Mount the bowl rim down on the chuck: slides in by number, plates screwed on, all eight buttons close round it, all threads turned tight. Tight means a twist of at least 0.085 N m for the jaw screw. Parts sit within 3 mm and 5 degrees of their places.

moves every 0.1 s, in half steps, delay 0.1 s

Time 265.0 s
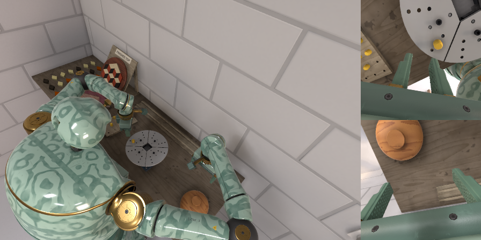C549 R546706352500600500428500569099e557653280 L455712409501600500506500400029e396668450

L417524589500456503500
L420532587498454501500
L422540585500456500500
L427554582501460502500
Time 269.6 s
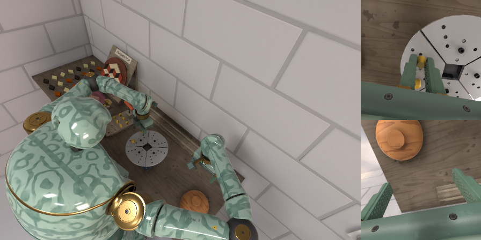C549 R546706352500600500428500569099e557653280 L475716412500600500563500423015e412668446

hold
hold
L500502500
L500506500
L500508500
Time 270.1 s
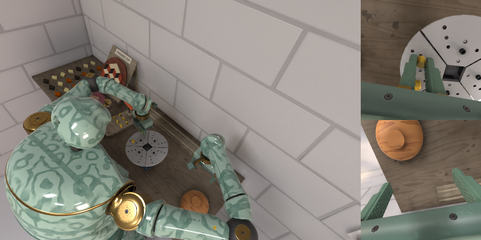C549 R546706352500600500428500569099e557653280 L475717412500600499563500423015e411668446

L499510498
L499510498
L499510498
L500508500
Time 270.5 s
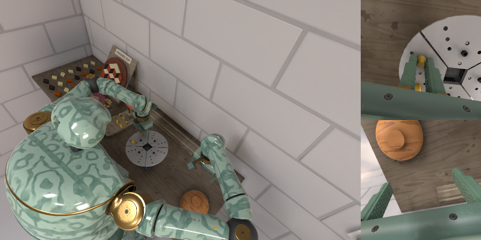C549 R546706352500600500428500569099e557653280 L475720412500600499563500423015e411670446

L499512498
L500514500
L500514497
L500516497
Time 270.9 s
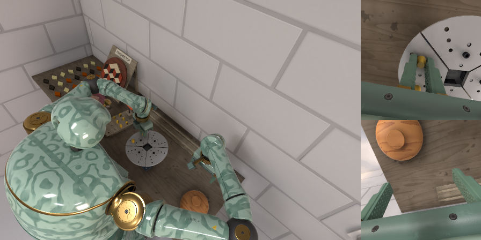C549 R546706352500600500428500569099e557653280 L475721412500600500563500423015e411671446

L500500500
hold
hold
hold
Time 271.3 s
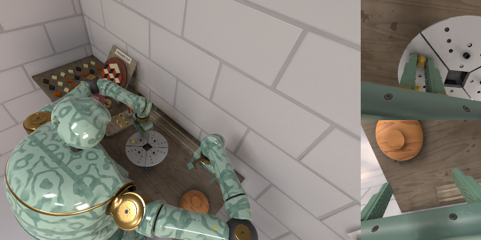C549 R546706352500600500428500569099e557653280 L475721412500600499563500423015e411671446

hold
hold
L500500500500500500514
hold
hold
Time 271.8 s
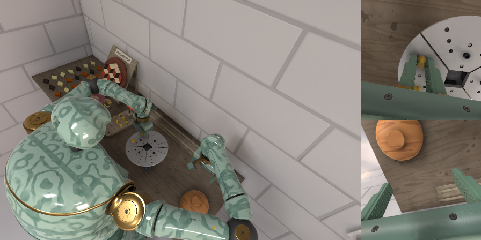C549 R546706352500600500428500569099e557653280 L475721412500600499563500423028e411672446

L500498497
hold
L499486498
L498468501
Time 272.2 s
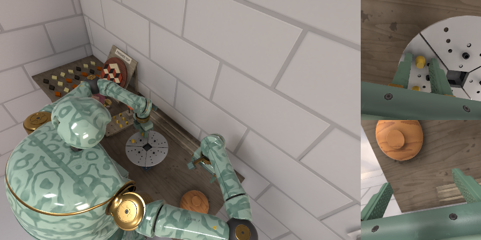C549 R546706352500600500428500569099e557653280 L475721411500600499563500423029e412671446

L483460513502490499500
L459460532500476500500
L435482553500462500500
L418510568500452500500
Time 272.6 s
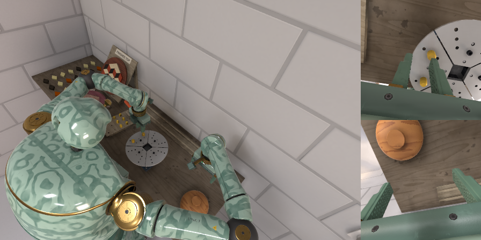C549 R546706352500600500428500569099e557653280 L469713416500600500572500431029e406665447

L411532574500446500500
L411544574498446501500
L414554569498450501500
L419560565501454502500
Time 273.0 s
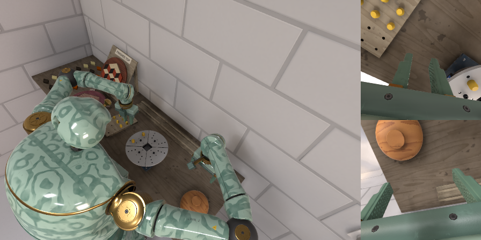C549 R546706352500600500428500569099e557653280 L450721432501600499593499464029e383667450

L435564553501462502500
L454562535501472502500
L473552521501484502500
L489538509
